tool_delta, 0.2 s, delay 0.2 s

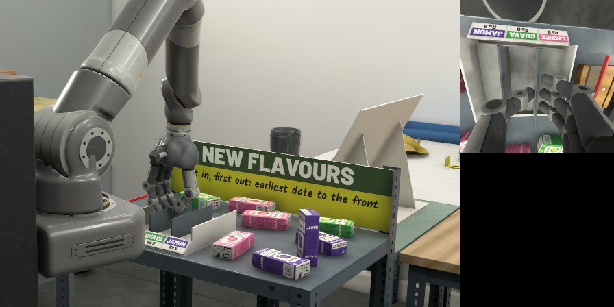R -128 490 1790, -8 100 5, -84 -9 53, 8, tips 0 -17 175, 30 15 178, 0 14 178, -30 14 178. Base. Camera 560, 1 20 98, 100 -3 0

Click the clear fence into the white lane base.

R499504482500500500504t500498501i500501500m500502500r500502500 B500500500
